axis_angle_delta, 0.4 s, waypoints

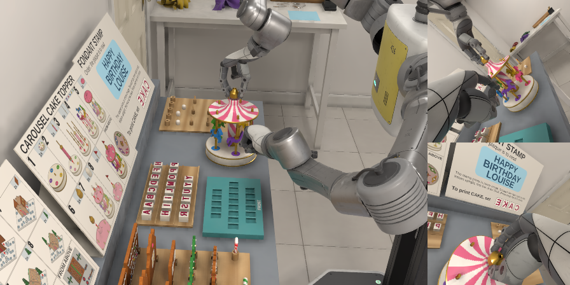R 528 -71 1109, -2 5 -100, 85 -53 -5, 19, tips 15 30 134, 26 66 135, 6 65 135, -11 47 60. L 479 118 1010, 29 -34 -89, -28 86 -42, 0, tips 27 -85 102, 31 -119 131, 5 -44 70, -10 -41 63. Base. Camera 559 1314 1768, 1 -86 -51, -100 -3 3

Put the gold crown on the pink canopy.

right position: 0.0 0.1 -0.2; rotation: -0.04 0.05 -1.00 53.0; gripper: 0.4; thumb: -0.2 1.1 -0.3; index: -0.1 -0.6 -0.2; middle: 0.0 -0.3 -0.1; ring: 0.0 -0.1 0.0
left position: 0.0 0.0 0.0; rotation: -0.32 0.94 -0.14 0.2; thumb: 0.0 0.0 0.0; index: 0.0 0.1 0.0; middle: 0.0 0.0 0.0; ring: 0.0 0.1 0.0
base: 0.0 0.0 0.1
